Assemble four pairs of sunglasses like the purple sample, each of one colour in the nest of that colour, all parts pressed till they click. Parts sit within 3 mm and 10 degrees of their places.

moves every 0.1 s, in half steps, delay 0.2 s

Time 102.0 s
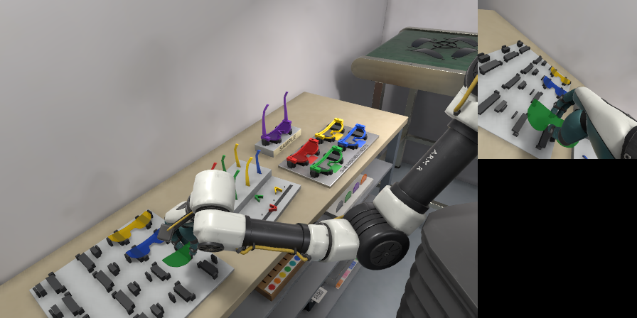C534 R462643382500600500425500566019t515528624i524562625m506562626r490541559l479540553e556625361

R549462585500470500500
R553480592500466500500m500496498r499501499l500501499
R553490592500466500500
R550496581500468500500
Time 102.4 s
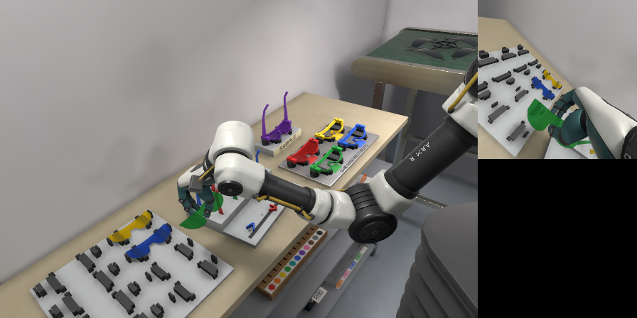C534 R471633398500600500413500549019t515528624i524562625m506562626r490541558l478540553e558627378

R545496573500472500500
R538496562498476499500
R532496552498480499500
R521496531498486499500
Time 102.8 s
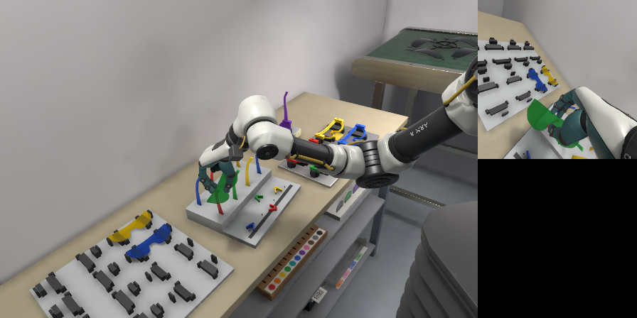C534 R481632416500600501404500528019t515528624i524562625m506562625r490542557l478541552e573623413

R507496511
R500496500
hold
hold
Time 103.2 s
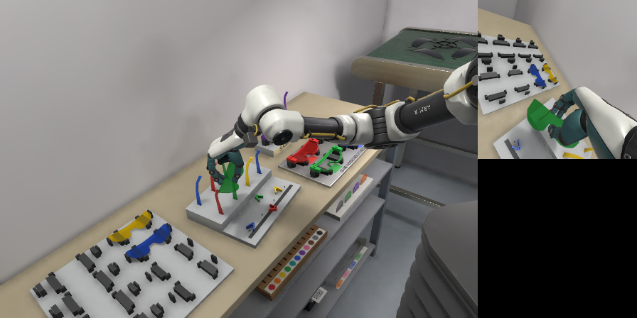C534 R485632422501600500402500519019t515528624i524562625m506562625r490542557l478541552e583611432

hold
R500498500
R499498502
hold
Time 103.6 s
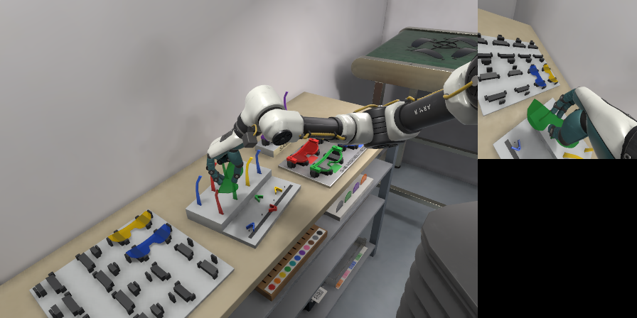C534 R485632422501600500402501519019t515528624i524562625m506562625r490542557l478541552e583610433

R499498497
hold
hold
B500500499
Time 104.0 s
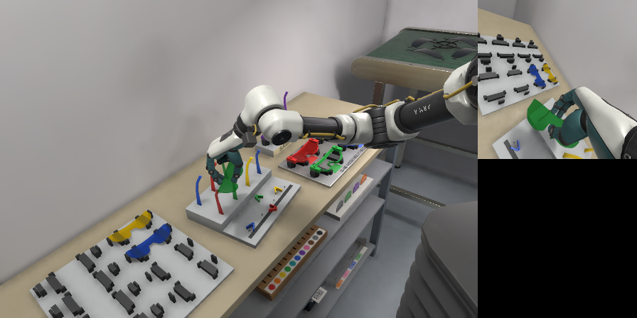C534 R485632423501600500402501519019t515528624i524562625m506562625r490542557l478541552e583610433

Rt499507498 B499499493
B498497480
B496494466
B494492454
B493491443
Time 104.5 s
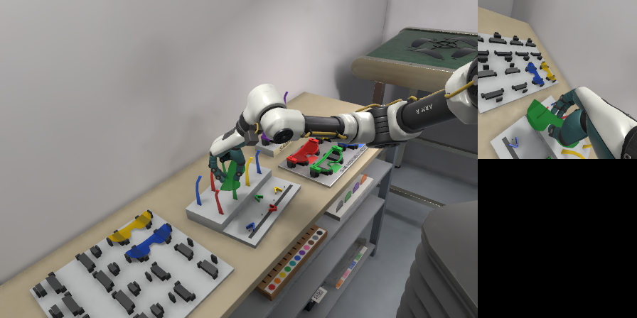C534 R487633426501600500402501522019t514528624i524562625m506562625r490542557l478541552e586611434

B492490435
B491489430
B491489429
Rt501508499 B491490429
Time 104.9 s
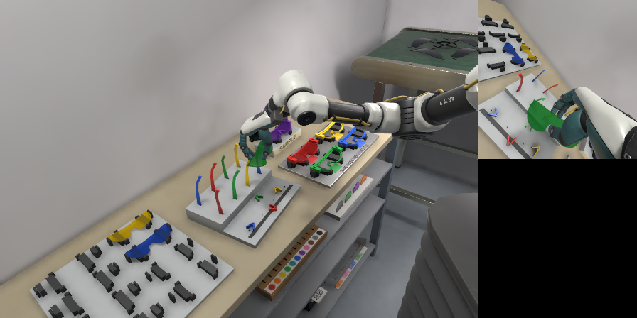C534 R509633450501600500408501538019t514528624i524562625m506562625r490542557l478541552e608610441

R499496497 B492490433
B493490439
B494492449
B495494461
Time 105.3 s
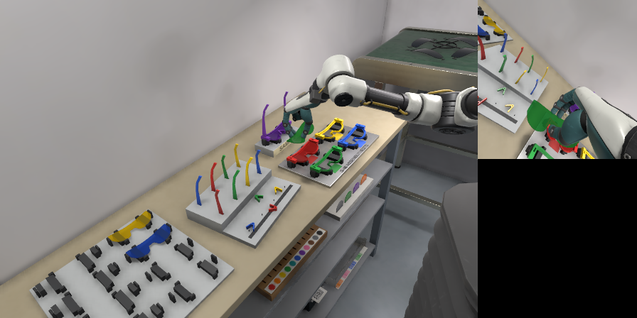C534 R541632474500600500418500557019t514528624i524562625m506562625r490542557l478541552e635611443

B497496473
B499498488
hold
hold
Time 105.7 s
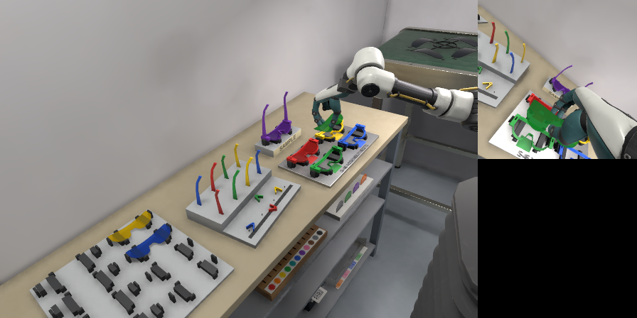C534 R562632484500600500426500567019t514528625i524562625m506562625r490542557l478541552e651611442

hold
hold
hold
hold
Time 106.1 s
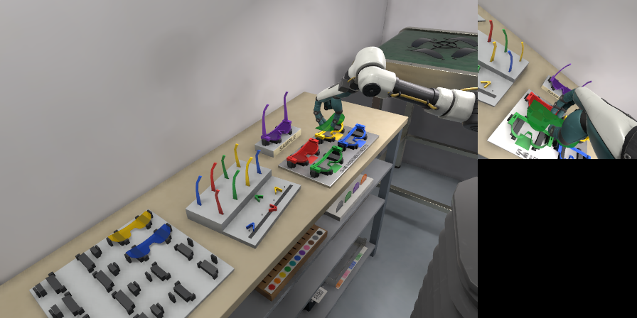C534 R562632485501600500426501567019t514528625i524562625m506562625r490542557l478541552e652611442

hold
R499518497
R500542500
R500562500501502498500
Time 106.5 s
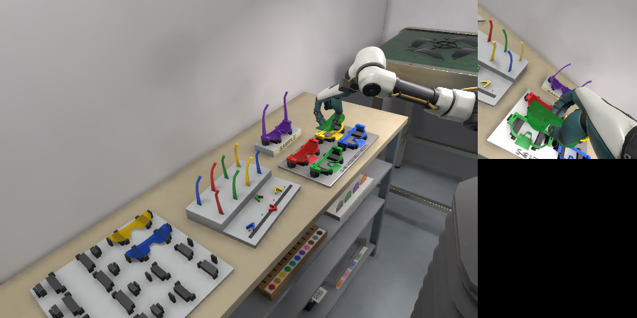C534 R562632485500600500426500567019t514528625i524562625m506562625r490542557l478541552e652611442

R503570499
R501562498
R500544500
R499520497
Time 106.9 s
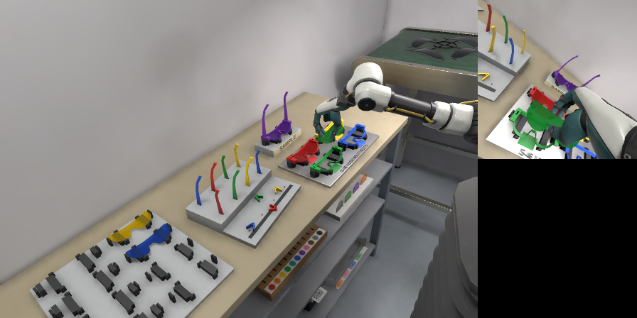C534 R563645485501600500427501568019t514528625i524562625m506562625r490542557l478541552e651617436

R501504498
hold
hold
hold
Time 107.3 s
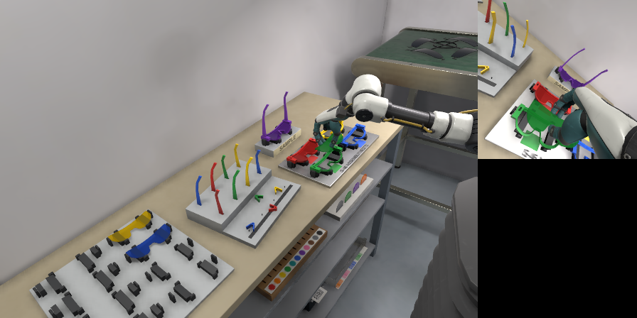C534 R563652485501600500427501568019t514528625i524562625m506562625r490542557l478541552e650620433

hold
Rt502508498
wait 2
R498516496
R496538495
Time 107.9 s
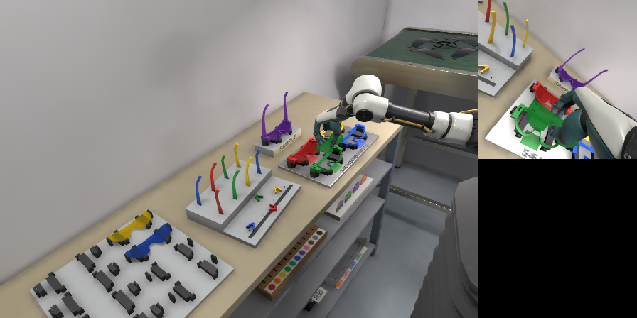C534 R563652485501600500427501568019t515528624i524562625m506562625r490542557l478541552e650620433

R498548496
R499546497
R501536498
R499524497
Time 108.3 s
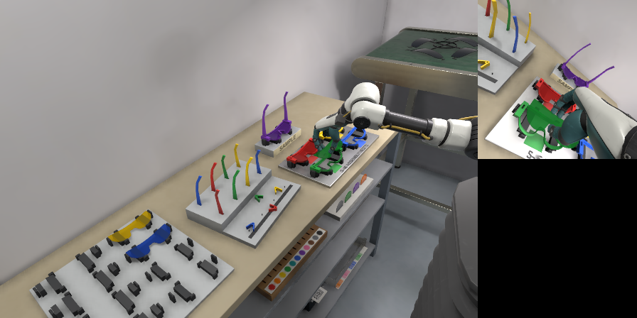C534 R562659485501600500427501568019t515528624i524562625m506562625r490542557l478541552e649623429

R498510499
hold
hold
Rt499508498
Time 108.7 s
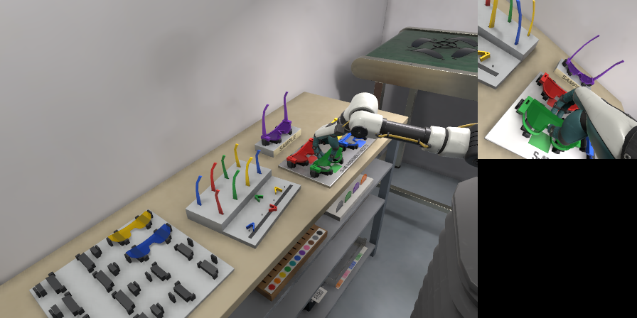C534 R562665485501600500427501568019t515528624i524562625m506562625r490542557l478541552e648626426

hold
hold
R501498498500496500500
R501496498500494500500
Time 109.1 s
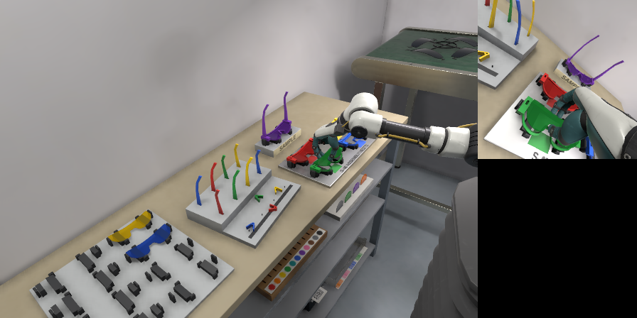C534 R562665485501600500427501568019t514528624i524562625m506562625r490542557l478541552e648626426

R501496498499496502500
hold
hold
hold
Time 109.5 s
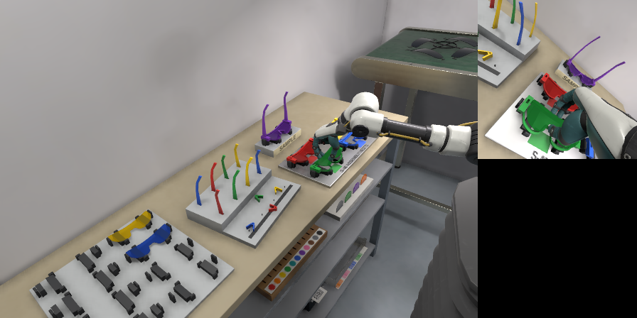C534 R563665485501600500425501566019t514528624i524562625m506562625r490542557l478541552e649625427

hold
R498496499502502501500
R498496499502504501500
R499498497
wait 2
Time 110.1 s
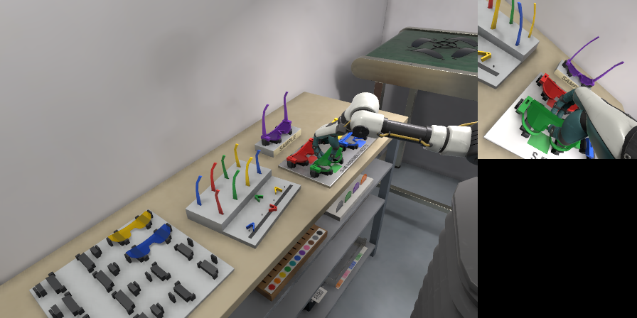C534 R562665485500600500426500567019t514528624i524562625m506562625r490542557l478541552e649625427

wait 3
Rt501508498
R499496497
hold
hold
Rt501506498i499497499m500497499
Rt500502500i500499500m500499500
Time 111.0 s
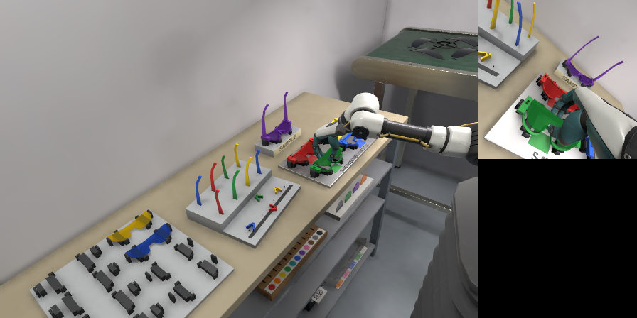C534 R562665485500600500426500567019t515528624i524562625m506562625r490542557l478541552e649625427

Rt500499500i500501500m500501500
Rt500497500i500503500m500503500
Rt500495500i500505500m500505500
Rt500489500i500513500m500513500r500499504l500500502
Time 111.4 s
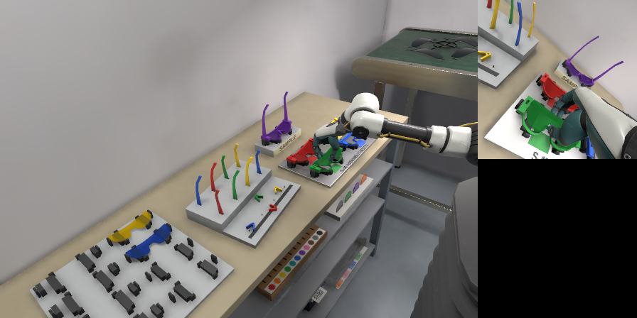C534 R562665485500600500426500567022t515526624i524563625m506563625r490542557l478541552e649625427

Rt500493500i500511500m500511500l500500503
Rl500499504
Rr500500502l501498505
Rr500500502l501498503
